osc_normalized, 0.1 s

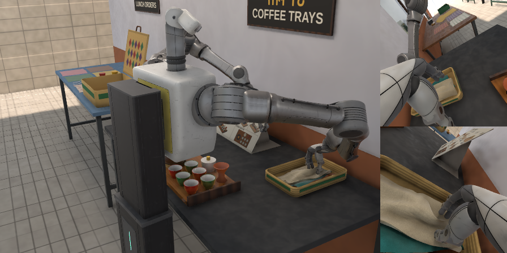R 673 -109 37, 3 5 -100, 28 96 6, 34, tips 14 26 134, 25 76 135, 7 76 135, -11 43 71. L 478 81 233, -4 -1 -100, -7 100 -1, 104, tips 9 10 133, 26 -112 135, 7 -113 135, -11 -43 72. Base. Camera -579 -1065 828, 50 79 -36, 83 -55 -4

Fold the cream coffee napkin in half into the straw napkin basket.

[0.001, 0.000, -0.018, 0.000, 0.000, 0.000, 0.34, 0.000, 0.000, 0.000, 0.000, 0.000, 0.000, 0.000, 0.000, 0.000, 0.000, 0.000, 0.000, 0.000, 0.000, 0.000, 0.000, 0.000, 0.000, -1.00, 0.000, 0.000, 0.000, 0.000, 0.000, 0.000, 0.000, 0.000, 0.000, 0.000, 0.000, 0.000, 0.000, 0.000, 0.000]
